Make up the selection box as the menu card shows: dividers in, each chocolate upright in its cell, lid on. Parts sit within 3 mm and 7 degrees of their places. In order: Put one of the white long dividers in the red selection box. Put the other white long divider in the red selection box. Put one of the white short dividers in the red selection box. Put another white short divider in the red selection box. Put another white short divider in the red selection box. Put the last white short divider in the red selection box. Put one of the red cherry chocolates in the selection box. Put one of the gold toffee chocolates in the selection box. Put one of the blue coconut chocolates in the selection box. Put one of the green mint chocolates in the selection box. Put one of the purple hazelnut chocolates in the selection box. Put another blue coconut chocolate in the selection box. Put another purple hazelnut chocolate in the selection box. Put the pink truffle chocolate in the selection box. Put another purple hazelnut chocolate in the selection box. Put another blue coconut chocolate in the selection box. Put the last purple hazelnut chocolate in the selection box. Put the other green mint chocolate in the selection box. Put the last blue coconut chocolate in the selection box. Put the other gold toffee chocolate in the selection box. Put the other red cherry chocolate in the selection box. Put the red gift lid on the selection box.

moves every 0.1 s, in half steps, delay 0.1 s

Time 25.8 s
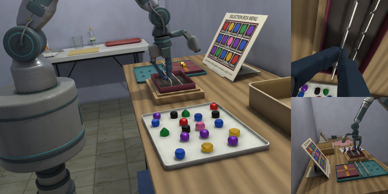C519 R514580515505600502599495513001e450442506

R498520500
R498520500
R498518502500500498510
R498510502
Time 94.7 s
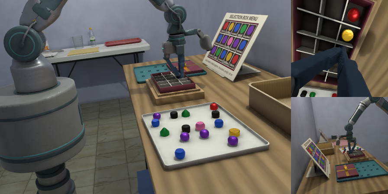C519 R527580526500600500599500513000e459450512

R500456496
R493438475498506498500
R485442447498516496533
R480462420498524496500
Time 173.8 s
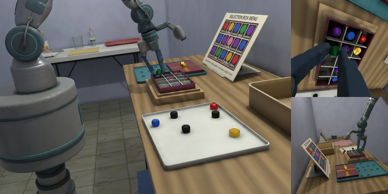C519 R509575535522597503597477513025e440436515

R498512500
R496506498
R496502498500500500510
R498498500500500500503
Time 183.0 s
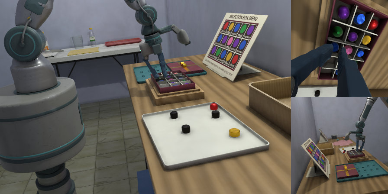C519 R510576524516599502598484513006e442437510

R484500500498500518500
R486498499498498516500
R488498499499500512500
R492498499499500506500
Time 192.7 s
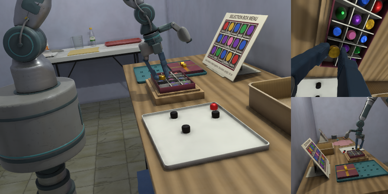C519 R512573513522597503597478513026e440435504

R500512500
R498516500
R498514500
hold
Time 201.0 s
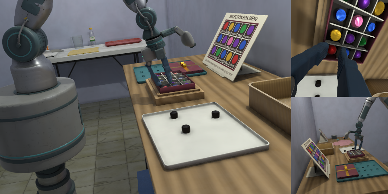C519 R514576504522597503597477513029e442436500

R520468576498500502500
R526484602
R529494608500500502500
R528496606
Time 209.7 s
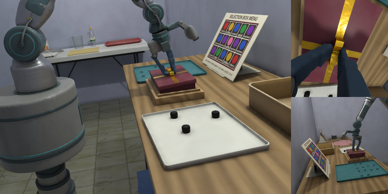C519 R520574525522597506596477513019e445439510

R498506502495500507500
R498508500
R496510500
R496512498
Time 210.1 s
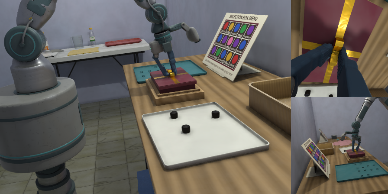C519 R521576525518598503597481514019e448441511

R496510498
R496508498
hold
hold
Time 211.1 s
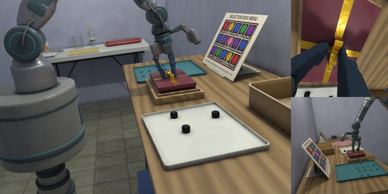C519 R521577525519598503597481514028e448441511

R494482501
R494458499500500500532
R487426495
R475406488
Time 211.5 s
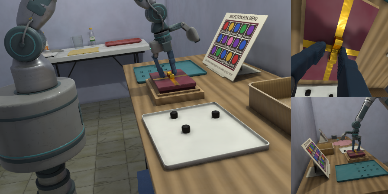C519 R520574525519598503597481514044e446439510

R464396483
R462398482
R466416485
R475440488
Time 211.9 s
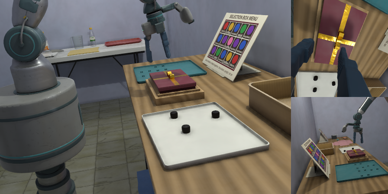C519 R514554522519598503597481514060e430430506

R487468495
R496488498
R498498500
hold
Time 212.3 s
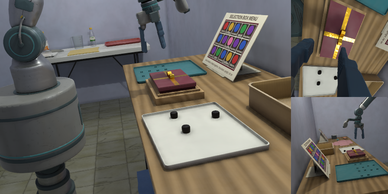C519 R511546521519598503597481514060e423427505

hold
hold
hold
hold
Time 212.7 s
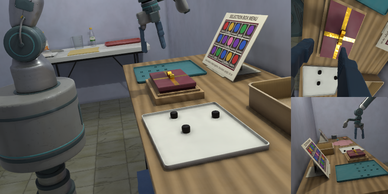C519 R511546521519598503597481514060e423427505

hold
hold
hold
hold
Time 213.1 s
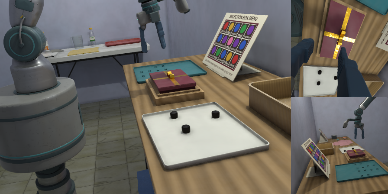C519 R511546521519598503597481514060e423427505

done
